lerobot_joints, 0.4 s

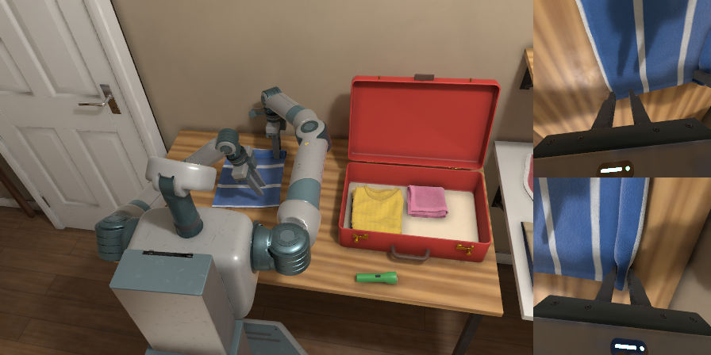R joints 91 8 -103 47 104 -86 -51, 754 -86 779, -12 0 -99, 99 -3 -12, 27. L joints 58 10 -53 116 65 -110 174, 508 -62 833, 8 -30 -95, 100 -2 9, 30. Torso joints 574. Base. Camera -578 -393 2050, 67 19 -72, 15 -98 -11
{"right_j1.pos": 90.7, "right_j2.pos": 7.9, "right_j3.pos": -103.3, "right_j4.pos": 46.9, "right_j5.pos": 103.9, "right_j6.pos": -86.2, "right_j7.pos": -50.8, "right_grip.pos": 21, "left_j1.pos": 58.3, "left_j2.pos": 9.8, "left_j3.pos": -53.2, "left_j4.pos": 115.6, "left_j5.pos": 65.0, "left_j6.pos": -110.4, "left_j7.pos": 174.0, "left_grip.pos": 24, "t1.pos": 574.2, "forward.pos": 0.0, "left.pos": 0.0, "turn_left.pos": 0.0}

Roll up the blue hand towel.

{"right_j1.pos": 90.7, "right_j2.pos": 7.9, "right_j3.pos": -103.3, "right_j4.pos": 46.9, "right_j5.pos": 103.9, "right_j6.pos": -86.1, "right_j7.pos": -50.8, "right_grip.pos": 21, "left_j1.pos": 64.1, "left_j2.pos": 13.1, "left_j3.pos": -60.2, "left_j4.pos": 114.6, "left_j5.pos": 70.0, "left_j6.pos": -103.3, "left_j7.pos": 161.4, "left_grip.pos": 24, "t1.pos": 575.0, "forward.pos": 0.0, "left.pos": 0.0, "turn_left.pos": 0.0}
